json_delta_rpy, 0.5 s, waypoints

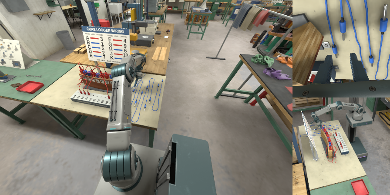R 212 -583 90, 22 44 -87, -97 16 -16, 31. Base. Head -77 47. Camera -58 72 680, 15 -66 -73, -97 -22 0

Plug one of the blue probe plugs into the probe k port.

{"arm": {"position": {"x": -5.2, "y": -15.8, "z": -30.5}, "rotation": {"roll": 1.9, "pitch": -1.1, "yaw": -0.7}}, "base": {"forward": -0.2, "left": 0.0, "turn_left": 0.0}}
